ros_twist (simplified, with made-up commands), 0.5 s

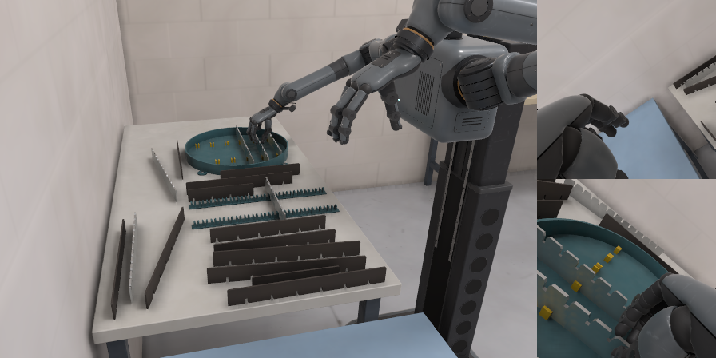R 437 -586 51, 10 2 -99, 99 4 10, 10, tips 17 33 123, 25 60 125, 6 60 124, -13 41 61. L 469 415 454, 1 1 -100, -100 -9 -1, 96, tips 17 13 122, 29 -106 123, 6 -107 125, -18 -107 121. Base. Camera 812 1111 725, -21 -87 -44, -97 24 0

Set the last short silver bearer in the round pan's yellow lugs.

right_twist: {linear: {x: 0.000, y: 0.007, z: 0.078}, angular: {x: 0.00, y: 0.00, z: 0.00}}
right_gripper: {position: 0.011}
right_thumb: {thumb_x: 0.000, thumb_y: 0.000, thumb_z: 0.000}
right_index: {index_x: 0.000, index_y: 0.000, index_z: 0.000}
right_middle: {middle_x: 0.000, middle_y: 0.000, middle_z: 0.000}
right_ring: {ring_x: 0.001, ring_y: 0.000, ring_z: 0.006}
left_twist: {linear: {x: 0.000, y: 0.000, z: 0.000}, angular: {x: 0.00, y: 0.00, z: 0.00}}
left_gripper: {position: 0.096}
left_thumb: {thumb_x: 0.000, thumb_y: 0.000, thumb_z: 0.000}
left_index: {index_x: 0.000, index_y: 0.000, index_z: 0.000}
left_middle: {middle_x: 0.000, middle_y: 0.000, middle_z: 0.000}
left_ring: {ring_x: 0.000, ring_y: 0.000, ring_z: 0.000}
cmd_vel: {linear: {x: 0.000, y: 0.000}, angular: {z: 0.000}}
